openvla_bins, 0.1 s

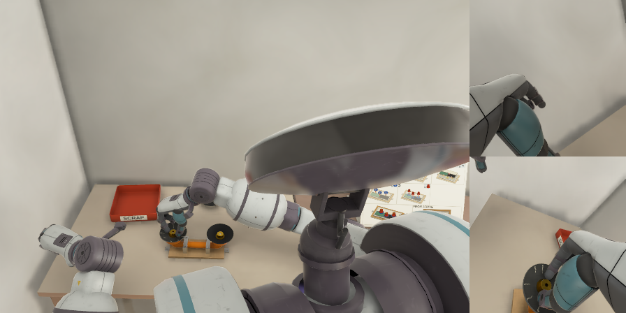R -215 254 1173, -5 83 55, -91 -26 32, 11, tips 21 36 153, 23 81 155, 9 54 92. L -493 267 968, -38 49 78, 85 52 9, 72, tips 21 5 153, 22 -121 154, 8 -54 93. Base. Camera 980, 4 -82 -57

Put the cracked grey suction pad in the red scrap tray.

128 128 128 128 123 125 15 128 127 128 128 127 128 128 128 128 128 128 128 128 128 128 154 128 128 128 128 128 128 128 128 128 128 128 128
